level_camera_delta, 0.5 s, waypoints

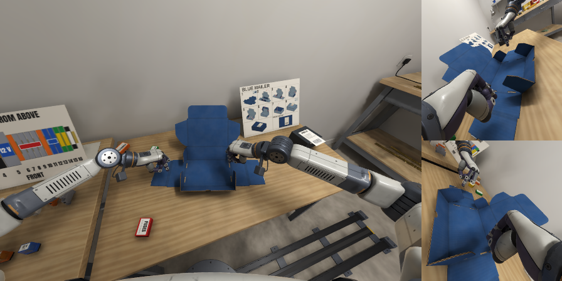R 86 502 378, -24 96 16, -79 -29 54, 0, tips 21 44 80, 18 46 124, 6 43 74, -10 40 66, -23 38 60. L -196 532 352, 37 93 3, -76 32 -57, 0, tips 21 -44 80, 17 -47 124, 6 -43 75, -10 -40 66, -22 -39 59. Base. Head 0 45. Camera 615, 0 71 71, 100 0 0

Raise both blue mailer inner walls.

R632520513504487511500t500500500i499501501m500500500r500500500l500500500 L417521525524509494500t500501500i500499501m500500500r500500501l500500500 B500500500
